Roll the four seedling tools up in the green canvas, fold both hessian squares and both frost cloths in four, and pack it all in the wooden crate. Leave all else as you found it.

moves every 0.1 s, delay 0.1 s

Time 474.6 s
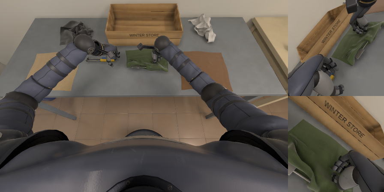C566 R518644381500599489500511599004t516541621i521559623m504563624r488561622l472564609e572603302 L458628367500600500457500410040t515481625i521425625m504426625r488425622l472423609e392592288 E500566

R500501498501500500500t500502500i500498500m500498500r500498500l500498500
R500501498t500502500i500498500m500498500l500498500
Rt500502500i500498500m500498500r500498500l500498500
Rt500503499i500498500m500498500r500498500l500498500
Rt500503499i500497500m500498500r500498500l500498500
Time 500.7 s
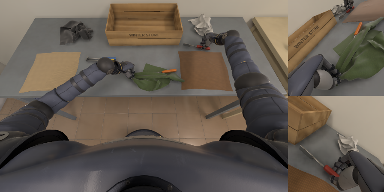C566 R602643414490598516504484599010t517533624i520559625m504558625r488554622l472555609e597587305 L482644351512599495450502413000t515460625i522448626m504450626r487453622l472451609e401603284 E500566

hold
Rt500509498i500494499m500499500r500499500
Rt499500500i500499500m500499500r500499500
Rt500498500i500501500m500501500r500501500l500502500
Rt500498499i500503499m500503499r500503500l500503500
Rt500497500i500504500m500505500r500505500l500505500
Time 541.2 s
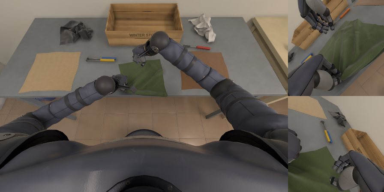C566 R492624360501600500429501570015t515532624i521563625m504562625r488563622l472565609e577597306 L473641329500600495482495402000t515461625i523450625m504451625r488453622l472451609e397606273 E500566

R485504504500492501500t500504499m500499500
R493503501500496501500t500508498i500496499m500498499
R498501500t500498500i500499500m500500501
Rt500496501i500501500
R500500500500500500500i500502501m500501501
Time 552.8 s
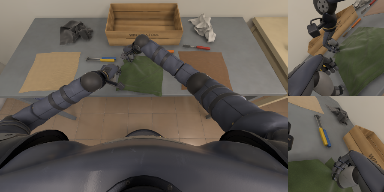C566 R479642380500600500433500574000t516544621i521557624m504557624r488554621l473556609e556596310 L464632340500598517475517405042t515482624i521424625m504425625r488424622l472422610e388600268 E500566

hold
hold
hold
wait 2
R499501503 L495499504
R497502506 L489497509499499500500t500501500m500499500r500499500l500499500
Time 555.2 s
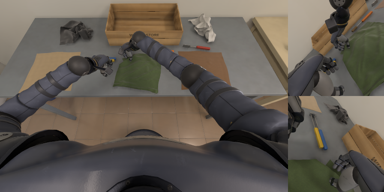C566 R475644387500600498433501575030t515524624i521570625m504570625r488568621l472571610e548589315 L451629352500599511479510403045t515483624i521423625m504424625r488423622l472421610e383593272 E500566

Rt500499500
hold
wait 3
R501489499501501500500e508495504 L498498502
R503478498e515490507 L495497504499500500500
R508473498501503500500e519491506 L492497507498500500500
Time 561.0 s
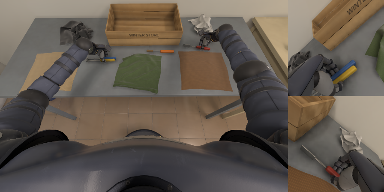C566 R601644414500600502509498600010t516534624i521560625m504559624r487557622l472557609e593580311 L436644387500600500496500400025t516473624i521432625m504433625r487435622l472435610e399596291 E500566

hold
hold
Lt499487497
hold
hold
Li500508498
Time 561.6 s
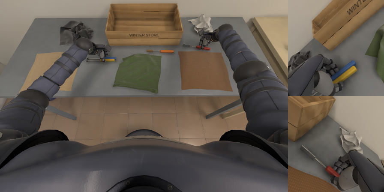C566 R601644414500600502509498600010t516534624i521560625m504559624r487557622l472557609e593580311 L437644387500600500496500400026t515473624i521432625m504433624r487435622l472435610e399596291 E500566

Lr501503499
Rt500513496r501497499
hold
Lr500503499
hold
hold
hold
Lm501502500
Rt499512496
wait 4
Lm500503499
hold
hold
hold
Lt499487496
hold
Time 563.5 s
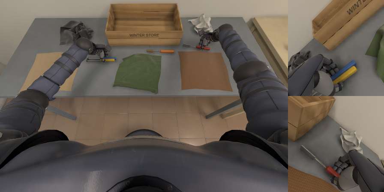C566 R601644414500600502509498600010t515534624i520560625m504559624r488557622l472557609e593580311 L436644387500600500496500400026t515473624i521432625m504433625r487435622l472435610e399596291 E500566

hold
hold
Lt499487497
hold
hold
Rt498512496m500498500r500496498
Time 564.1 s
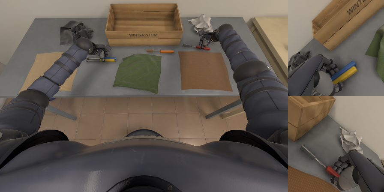C566 R601644414500600502509498600010t515534624i520560625m504559624r488557622l472557609e593580311 L436644387500600500496500400026t515473624i521433625m504433625r487435622l472435610e399596291 E500566

hold
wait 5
Lt500487496
hold
hold
hold
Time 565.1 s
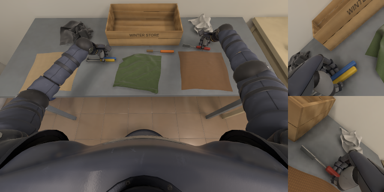C566 R601644414500600502509498600010t515534624i520560625m504559625r488556621l472557609e593580311 L436644387500600500496500400026t515473624i521433625m504433625r487435622l472435610e399596291 E500566

Lt500487497
R500497500 L500498500
R500492499 L501492499
R499487498 L503486497
R497484495 L505483495
R494483493 L510483492m499503499
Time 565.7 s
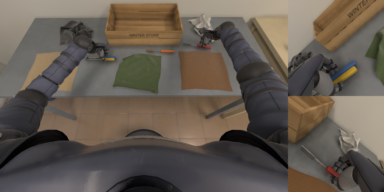C566 R600639413500600502509498600010t515534624i520560625m504559625r488556621l472557609e597580309 L438639386500600500496500400026t515473624i521433625m504433625r487435622l472435610e398595291 E500566

R491486490 L517485488e497498500
R488489487499500500500e517501488 L525489484500501500500
R485491484e517500487 L533491481500502500500m500502499
R482492481499499501500 L538492478500503500500
R481494479 L540493477500503500500
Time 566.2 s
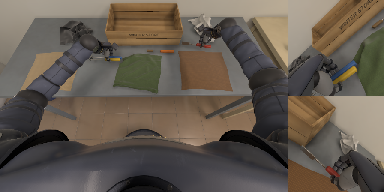C566 R593633405500600501508499600010t515534624i520560625m504559625r488556621l472557609e606581302 L453633377500600501493501400026t515473624i521433625m503433624r487435622l472435610e399596291 E500566

R480495479 L540495477499503500500
R479496479499499500500 L540497477
R478498479 L539499477500502499500
R476499479 L537501478500502499500
R475500478 L535503479500502500500
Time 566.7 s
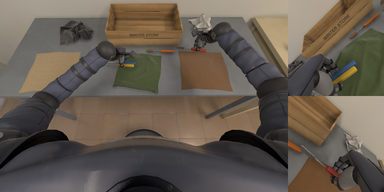C566 R580631394500600501508499600010t515534624i520560625m504559625r488556621l472557609e612583295 L475632364500600501489501401026t515473624i521433625m503433624r487435622l472435610e408602292 E500566

R473500476499499500500 L535506479e519508504
R473500476 L534508480499502500500
R474500478 L532509482
R477500481500499501500i501493498m500498499 L527510484500501500500
R481500485 L520508488
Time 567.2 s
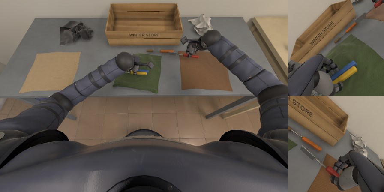C566 R566631381500600501506499600010t515534624i521560625m504559625r488556621l472557609e613587291 L493636354500600500486500401026t515473624i521433625m503433624r487435622l472435610e419607293 E500566

R488500490 L513505492
R494500495 L506502497
hold
hold
hold
hold
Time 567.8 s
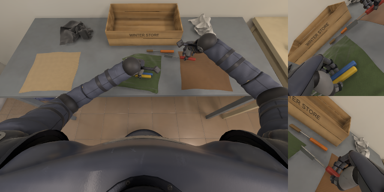C566 R563631379500600500506500600010t515534624i522560625m504559625r488556621l472557609e613587290 L496638352500600500486500401026t515473624i521433625m503433624r487435622l472435610e421608293 E500566

hold
hold
hold
R500500500
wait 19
Rt498511497i499493498m500497499
hold
L500504500
L500510500
L500513500
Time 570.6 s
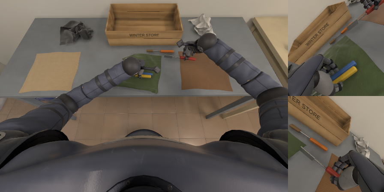C566 R563631379500600500506500600010t514533624i521560625m504559625r488556621l472557609e613587290 L496639352500600500486500401026t515473624i521433625m503433624r487435622l472435610e421609292 E500566

L501513500
L500510500
hold
hold
hold
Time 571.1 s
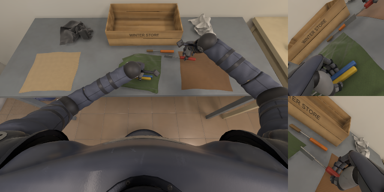C566 R563631379500600500506500600010t514533624i521560625m504559625r488556621l472557609e613587290 L496644352500600500486500401026t515473624i521433625m503433624r487435622l472435610e422610291 E500566

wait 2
Lt499487496
Lt499490498i500506499r501502500
Lt500497500i500502500m500501500r500501500
Rt499513496 Lt500501500i500499500m500499500r500499500l500499500
Lt500502500i500498500m500498500r500498500l500497500
Lt500503500i500496500m500496500r500497500l500496500
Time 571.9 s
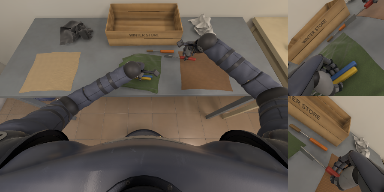C566 R563631379500600500506500600010t515534624i521560625m504559625r488556621l472557609e613587290 L496644352500600500486500401029t515475624i521431625m503431625r487433622l472433610e421610291 E500566

Lt500504500i500496500m500495500r500496500l500495500
Lt500504500i500496500r500492500l500490500
Ll500492500
Lr500496499
Lm501499501l501499499
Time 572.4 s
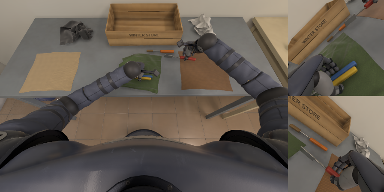C566 R563631379500600500506500600010t515534624i521560625m504559625r488556621l472557609e613587290 L496644352500600500486500401038t515480624i521426625m503427625r487425622l472423610e421610291 E500566

Lt500501500
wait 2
R498500499 L500490499
R495500498 L499479499
R488500495 L494475499500501500500
R479500492 L487477497
